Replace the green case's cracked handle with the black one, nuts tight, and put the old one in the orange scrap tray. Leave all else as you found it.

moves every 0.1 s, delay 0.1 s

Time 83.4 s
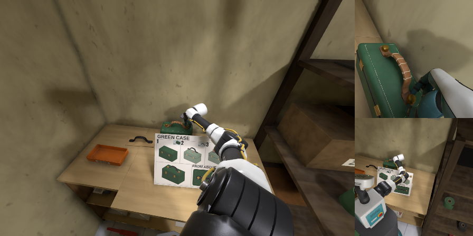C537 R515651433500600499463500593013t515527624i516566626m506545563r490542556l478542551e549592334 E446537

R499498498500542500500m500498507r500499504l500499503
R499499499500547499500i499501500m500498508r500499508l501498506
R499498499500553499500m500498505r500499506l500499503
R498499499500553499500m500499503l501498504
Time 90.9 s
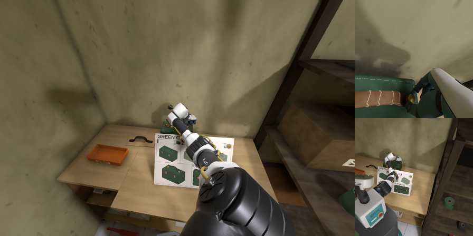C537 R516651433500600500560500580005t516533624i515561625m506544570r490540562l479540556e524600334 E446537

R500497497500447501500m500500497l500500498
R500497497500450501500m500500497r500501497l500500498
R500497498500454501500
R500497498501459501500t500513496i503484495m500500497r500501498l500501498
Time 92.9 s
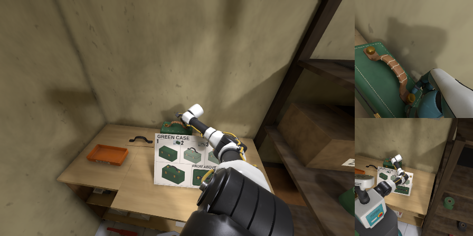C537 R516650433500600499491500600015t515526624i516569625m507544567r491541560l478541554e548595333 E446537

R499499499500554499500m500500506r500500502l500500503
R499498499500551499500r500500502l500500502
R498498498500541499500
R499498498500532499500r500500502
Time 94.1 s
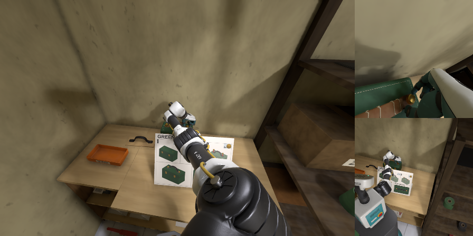C537 R516651433500600499582501558015t515526624i515568625m507544574r491540565l479539560e510592339 E446537

Rt500506500i500493500
R500497498t501505499i501495499l500500499
R500497498501499500500t500504500i500495500l500500501
Rt500503500i500499500
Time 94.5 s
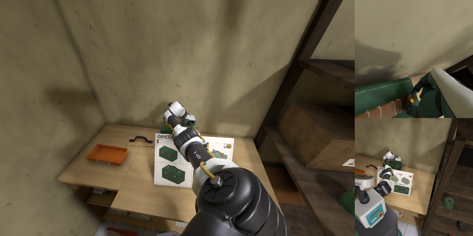C537 R516651434500600499582501558008t515531624i515563625m507544574r491540565l479539559e509591339 E446537

Rt500501500i500497500l500500501
R501497497500499500500t501507498i502492497m500500498r500500498l500500498
R501497497500492500500t501512496i502487495m500500497r500500497l501500497
R501497498500483500500
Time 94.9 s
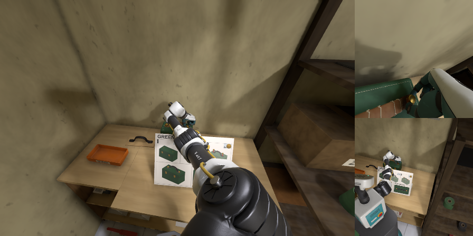C537 R516651434500600500580500560006t515532624i516562625m507544573r491540565l479539559e510592338 E446537

R501497497500476500500t501513496i502487496m500500497r499500497l501500497
R501497497500473500500m500500497r499500497
R501497497500468500500m500500497l500500497
R500497498500457501500t500512496m500500497r500501497
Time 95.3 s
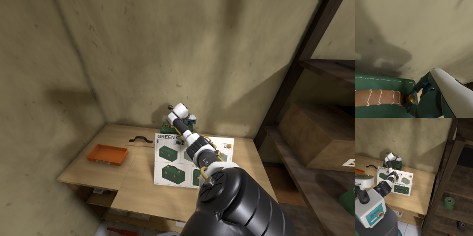C537 R516651433500600500558500582005t516533624i516561625m507544569r490540561l479539556e523600335 E446537

R500497498500448501500
R500497498500448501500m500500497r500501497l500501498
R500497498500453501500
R500497498500458501500t499511497m500500497r500501498l500501498
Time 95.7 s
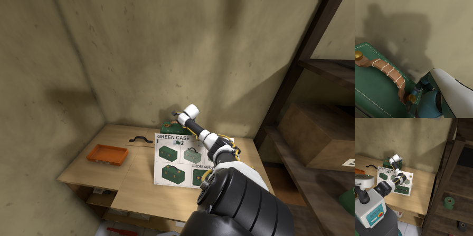C537 R515651433501600499497501600005t516533624i516562625m507544566r490541558l479540553e543598332 E446537

R500497498501462501500
R500497498500466501500
R500497498500469501500m500501499r500501499l500501499
R500497498500479501500
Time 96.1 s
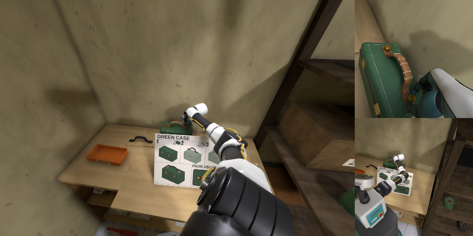C537 R515651433500600499449501586005t515533624i516562625m507544564r490542557l478540552e548591335 E446537

R500497497501490500500
hold
hold
Rt500509497i501489497
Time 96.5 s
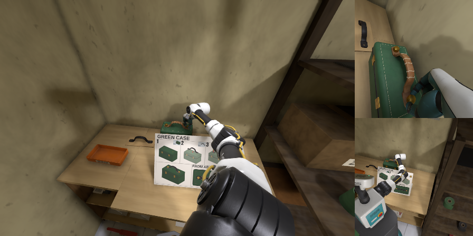C537 R515651433500600500438500578006t515533624i516561625m507545563r490543556l478541551e546589337 E446537

R500497498500502500500t500504499i500496499
R500498498499512500500t500499500i500501500
R500498497500523500500t500497500i500503500
R500498497500530500500t500496500i500504500
R500498498500533500500
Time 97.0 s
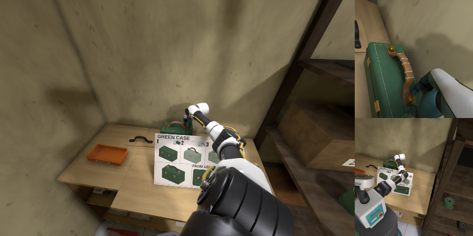C537 R516651433500600499450501586008t515531624i516563625m507545563r490543556l478541551e548591335 E446537

R500498498500538500500
R499498498500542500500m500500501r500500501l500500501
R499498498500548500500t500499500i500501500m500499505r500500503l500500503
R499498499500554500500m499500506r500499504l500499503
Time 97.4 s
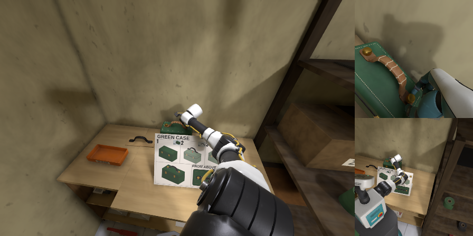C537 R516650433500600499496501600013t515528624i515566625m507545563r490543556l478541551e545597332 E446537

R499498499500552499500t500499500m499500506r500498507l501498505
R498498498500541499500t500499500m500500502r500499504l501499503
R498498498500531499500m500500502r499501503l500500503
R500499497500527499500m500500502r500500502l500500502
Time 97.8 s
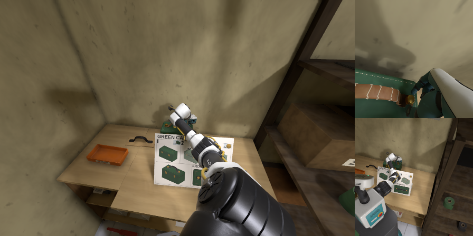C537 R516650434499600500558501582014t515527624i515567625m506544569r490541563l478539556e526600334 E446537

R500498497500526499500r500499503
R500498497500517499500m500500502
R499497497500508500500m500500502l501500501
hold
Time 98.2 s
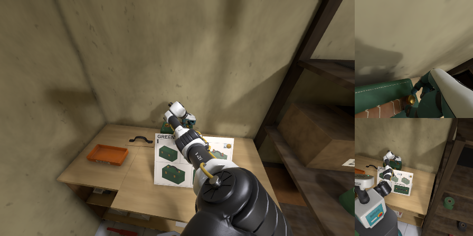C537 R516650434500600500581500559014t515527624i515567625m506544571r490540565l478539558e510592338 E446537

Rm500500502
Rl500500501
Rt500509500i500490500m500499501
Rt500503499i500496499
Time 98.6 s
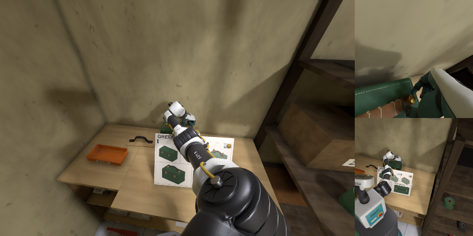C537 R516651434500600500582500558014t515527624i515567625m506544574r490540566l479540559e509591339 E446537

R501498496500499500500t500502500i500497500
Rt500501500i500497499
Rt501505499i501492498m500500499r500500499l500500499
Rt501507499i501491498m500500497r500500497l500500497
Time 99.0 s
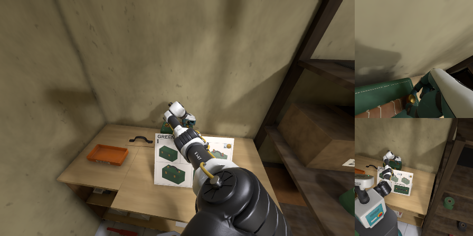C537 R516651433500600500581500559008t515530624i515563625m506543574r490540566l479539560e510592338 E446537

R501497498500495500500l501500497
R500497498500485500500m500500497r500500497
R501497497500477500500m500500497r500500497l501501498
R500497497500473500500m500500497l500500498
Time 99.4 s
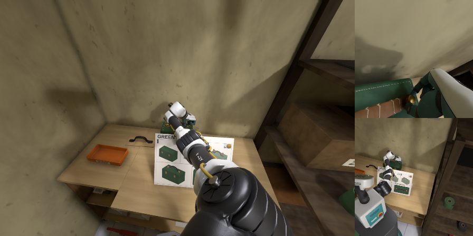C537 R516651434500600500576500565006t515531624i515560625m507543571r490540563l479540557e514595337 E446537

R501497497500469500500t499506498m500500497r500500497l500500498
R500497498500458500500m500500497l500500498
R500497497500449501500
R500497497500448501500m500500497r500501498l500501498
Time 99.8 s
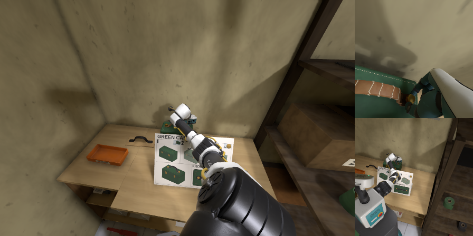C537 R516651433501600499542500591006t516532624i515561626m507544567r490540560l479540554e531601333 E446537

R500497497500451501500
R499497498500456501500
R499497498500462501500t499503499m500501499r499501499
R500498498500466501500
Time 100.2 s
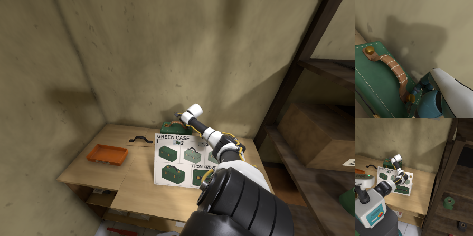C537 R515650433501600499478501597005t515533624i515562626m507544565r490541558l478541552e547595333 E446537

R500498498500468501500
R500497497500476501500r500501500
Ri502491497
hold
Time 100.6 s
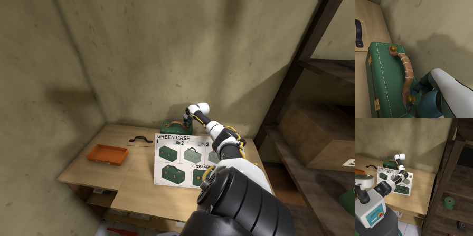C537 R516651433500600500440500580006t515532624i515562626m507545564r490542557l478541552e546590336 E446537

hold
hold
Rt500503500i500495499
R500498497500503500500t500501500i500499500
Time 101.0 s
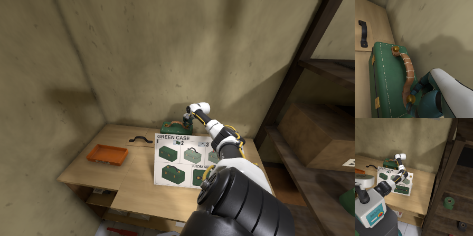C537 R516650433500600500438500578006t514532624i516562625m507545564r490542558l478541552e546589336 E446537

R501498497500513500500t500498500i500501500
R501498497500523500500t500496500i500503500
R500498497500530500500i500503500
R500498498500533500500t500498500
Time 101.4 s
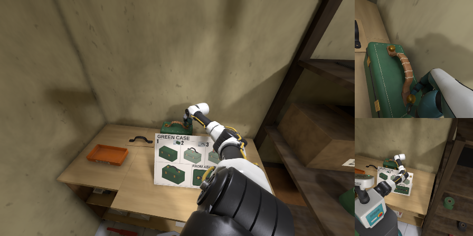C537 R516650433500600500450501587009t514530624i516564626m507545564r490542558l478541552e548591335 E446537

R500498498500538500500
R500498499500543500500
R499498499501548500500
R499498499500554499500t501499500i500501499m500499503r500500502l500500502
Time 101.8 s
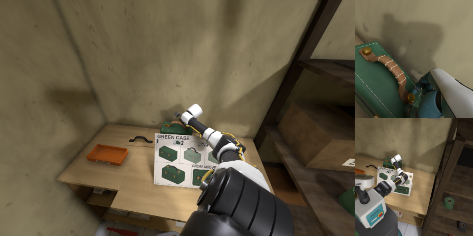C537 R516650433500600499497501600012t514529624i516566626m507545564r490542558l478541552e546597333 E446537

R498498498500551499500m500498504r500500504l500500503
R497498498500541499500t501498501m500498505r500499504l500499503
R499499498500532499500m499500506r500500504
R500498498500528500500m499501506r500500502l500500502
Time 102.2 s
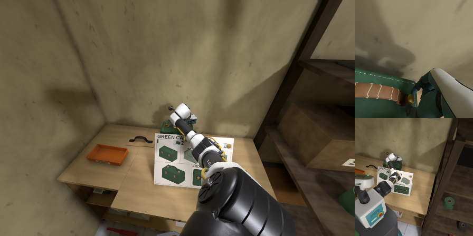C537 R516650433500600500557500582012t515528624i516567625m507543568r490542561l478541555e526600334 E446537

R500498497500525500500r500500502l500500502
R500498497500517499500r500500502
Rm500500501l500500502
R500497496r500499501
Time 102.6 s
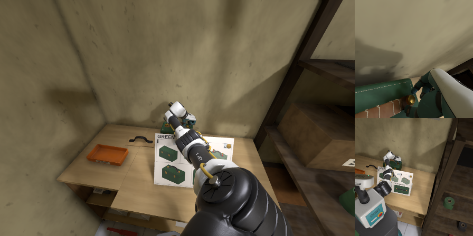C537 R516651434500600500581500559014t515526625i516567625m506544573r490542564l478540557e510592338 E446537

R501497496500500500500r500499501l501500501
hold
Rt500507500i500492501r500499501l501499501
R500497498i500490501
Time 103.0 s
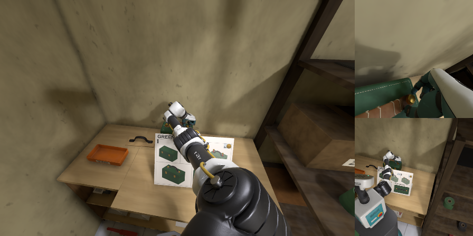C537 R516651433500600500582500558014t515526625i516567625m506543574r490541565l478540559e509592339 E446537

Ri500493500
R500497497500499500500t500503499
Rt501507498i501494498m500500499r500500499l500500499
Rt501508497i501492497m500500497r500500497l500500497
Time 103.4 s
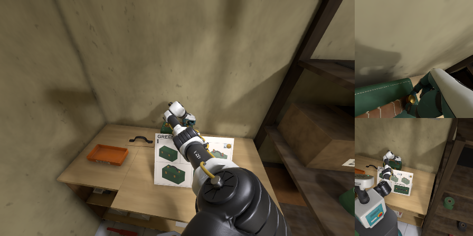C537 R516651434500600500581500558007t515531625i515562626m506543574r490540566l479539559e509591339 E446537

R501497497500495500500t501509498i501491497l501500497
R501497498500486500500m500500497r500500497
R501496498501477500500m500500497r500500497l501501498
R501496497501473501500m500500497l500500498
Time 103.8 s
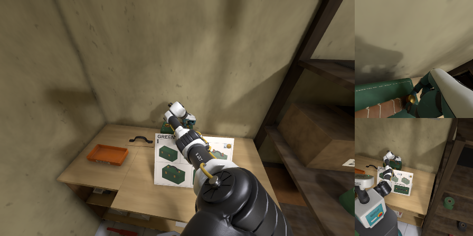C537 R516651433500600499577500564006t515532625i515561626m506544571r490540563l479539557e513595337 E446537

R501496497500471501500
R500496498500460501500m500500497r500501497l500500498
R500496498500450500500
R500495498500447500500
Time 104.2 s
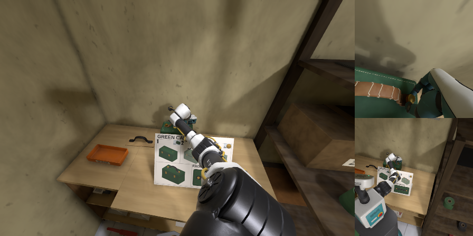C537 R516651433500600499545500589006t516532625i515561626m506544568r490540560l479539554e531601333 E446537

R500495498500451501500t498507498m500500497r500501499l500501499
R499495498500456501500
R499495498501461501500
R500495498501465501500r499501499l500501499
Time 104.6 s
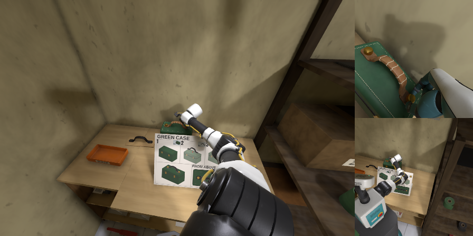C537 R515650433501600499480501598005t516533625i515562626m506544565r490541558l478541553e547595333 E446537

R501495498500467501500
R500496498500475501500
R499497498500487501500
hold
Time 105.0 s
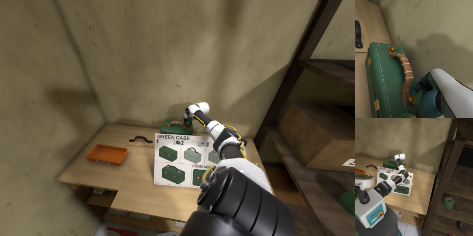C537 R516650433500600500441500581005t514533625i515562626m506544564r490542557l478542552e547589336 E446537

hold
hold
hold
Rt502508498m500501500
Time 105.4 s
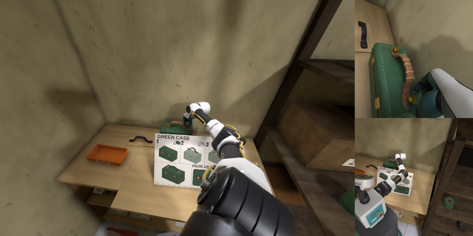C537 R516650433500600500438500579006t514532625i515561626m506544564r490542557l478542552e546589337 E446537

R499498498
hold
hold
hold
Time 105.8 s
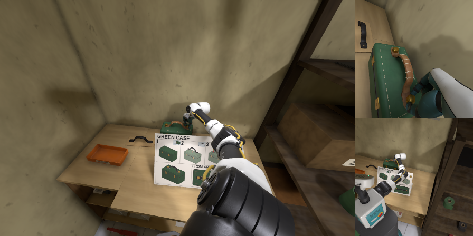C537 R515650433500600500438500579006t515532625i515561626m506545564r490542557l478542552e546589337 E446537

R499494498
R499491497
R500489493
R499490486
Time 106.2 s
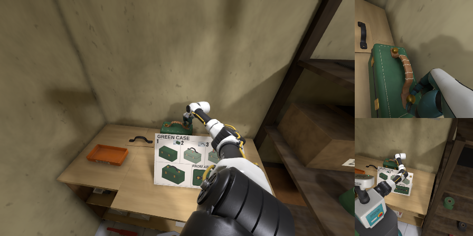C537 R515649433500600500438500579006t515532625i515561626m506545564r490542557l478542552e547589337 E446537

R498492479
R496497474
R496504477
R497511484
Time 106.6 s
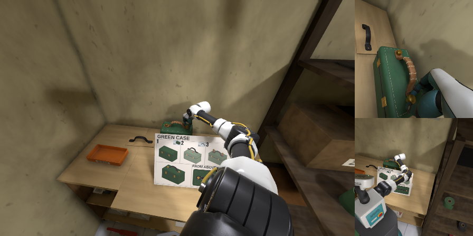C537 R514647427500600500438500579006t515532625i515561626m506545564r490542557l478542552e558584334 E446537

R498512492
R498510496
R499504498
hold
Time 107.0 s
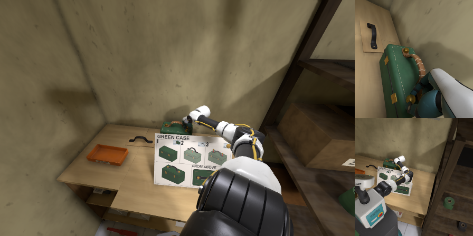C537 R514651424500600500438500579006t515532625i515561626m506545564r490542557l478542552e561584333 E446537

hold
hold
Rt500506498i501493498
Rt500502500i500498500
Rt500499500i500501500
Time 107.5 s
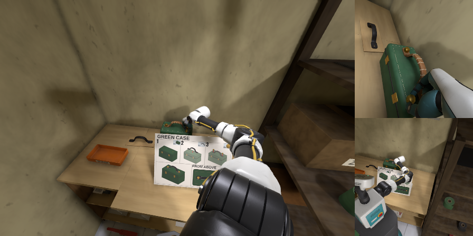C537 R514652423500600500438500579006t515532625i515561626m506545564r490542557l478542552e560585333 E446537

R499496499t500497500i500503500
R498486499t500495500i500505500
R496475499500501500500t501492499i500508499m500500502r500499504l500499502
R491471500500510499500t501494500i500505500m500497505l501497503
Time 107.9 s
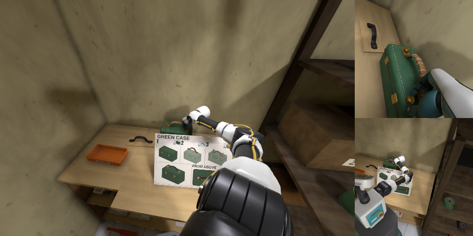C537 R514650424500600500438500579011t515529625i515564626m506545564r490542557l478542552e561584333 E446537

R486475502500520499500t500497500m500499504l500499503
R481480504501527500500m500500506r500500502
R479483506501529500500m500500503r500500502l500500502
R477485507501529500500m500500502
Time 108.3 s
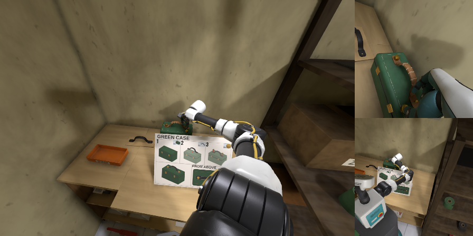C537 R509641425500600500456500590018t515524625i515570626m506543569r490541561l478540555e561583334 E446537

R477488508500529500500m500500502r500500502
R477490508500529500500m500500502r500500502l501500502
R479492507500527500500m500500502r500500502
R485494504500517499500m500500502r500500502
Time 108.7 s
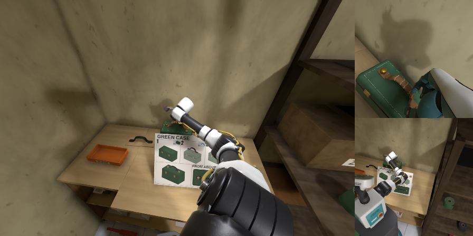C537 R501637428499600500494500600018t515524625i515570626m506543572r490541564l478539557e543597333 E446537

R493497500500507499500l500500502
Rr500499501
hold
hold
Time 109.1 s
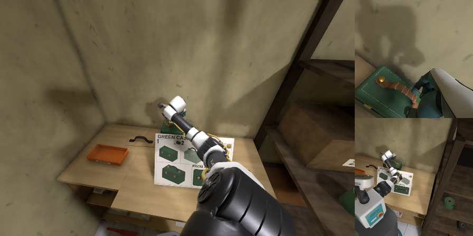C537 R497636430500600500510500600018t515524625i515570626m506543574r490541566l478539559e533600334 E446537

hold
hold
R499499499
hold
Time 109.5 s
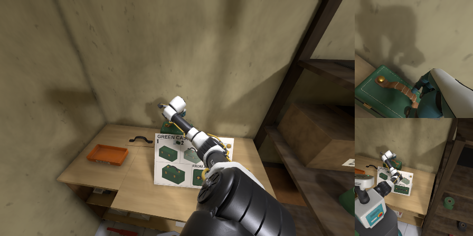C537 R497636430500600500510500600018t515524625i515570626m506543574r490540566l478539560e533600334 E446537

R500498499
hold
hold
B503499503
R500498499 B511495512
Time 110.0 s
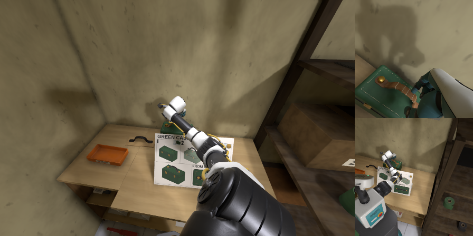C537 R497636430500600500509500600018t515524625i515570626m506543574r490540566l478539560e533600334 E446537

B520491521
B522490524
B515493517
hold
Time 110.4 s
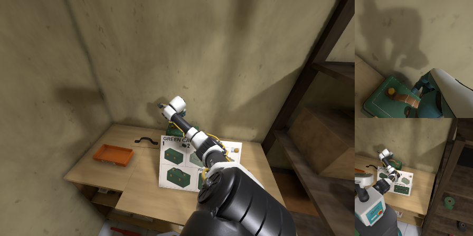C537 R497636431500600500509500600018t515524625i515570626m506543574r490540566l478539560e531600335 E446537

hold
hold
hold
hold
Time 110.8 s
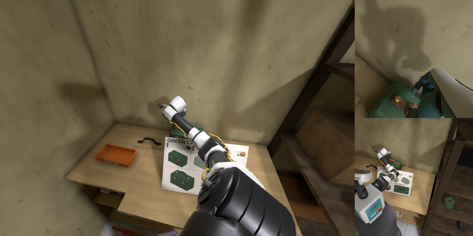C537 R498635429500600501509499600018t515524625i515570626m506543574r490540566l478539560e534600333 E446537

hold
hold
hold
hold
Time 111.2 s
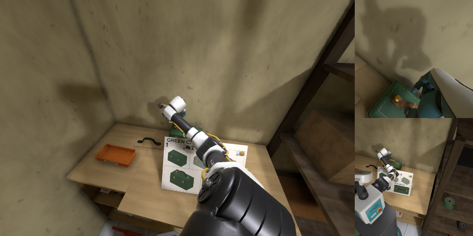C537 R497636430500600500509500600018t515524625i515570626m506543574r490540566l478539560e533600333 E446537

hold
R497511502500508500500
R492524506500515500500
R490532505500515500500
